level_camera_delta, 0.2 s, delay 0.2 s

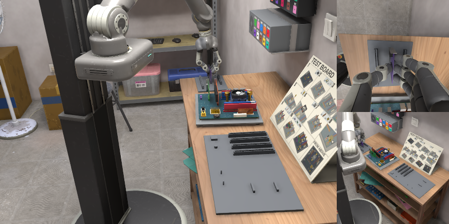R 172 640 1718, 12 99 0, 99 -12 2, 1, tips 0 -13 176, 30 11 178, 0 11 178, -30 11 178. Base. Camera 717, -3 46 89, 100 7 0

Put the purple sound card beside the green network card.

R500487500500500500499t500528484i500486493m500486493r500486493 B500500500
